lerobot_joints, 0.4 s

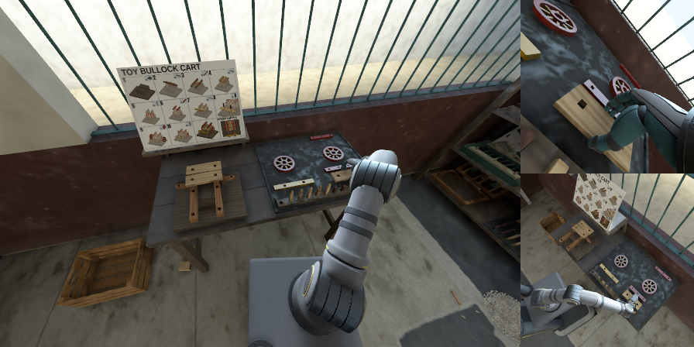R joints 27 53 -19 71 63 48 -89, 553 -282 807, 0 0 -100, 98 22 0, 47, tips 13 8 105, 18 68 105, 3 68 105. Torso joints 480. Base. Camera 17 156 1448, 65 -2 -76, -3 -100 0
{"j1.pos": 27.4, "j2.pos": 53.2, "j3.pos": -18.5, "j4.pos": 71.4, "j5.pos": 62.6, "j6.pos": 47.7, "j7.pos": -89.0, "grip.pos": 59, "thumb_x.pos": 12.9, "thumb_y.pos": 8.4, "thumb_z.pos": 104.6, "index_x.pos": 17.9, "index_y.pos": 68.1, "index_z.pos": 105.1, "middle_x.pos": 3.2, "middle_y.pos": 68.4, "middle_z.pos": 105.1, "t1.pos": 479.6, "forward.pos": 0.0, "left.pos": 0.0, "turn_left.pos": 0.0}

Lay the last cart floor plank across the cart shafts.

{"j1.pos": 24.5, "j2.pos": 47.9, "j3.pos": -18.7, "j4.pos": 77.5, "j5.pos": 62.0, "j6.pos": 46.0, "j7.pos": -88.2, "grip.pos": 40, "thumb_x.pos": 13.0, "thumb_y.pos": 22.3, "thumb_z.pos": 102.7, "index_x.pos": 17.7, "index_y.pos": 58.9, "index_z.pos": 104.1, "middle_x.pos": 3.3, "middle_y.pos": 62.3, "middle_z.pos": 104.1, "t1.pos": 479.6, "forward.pos": 0.0, "left.pos": 0.0, "turn_left.pos": 0.0}
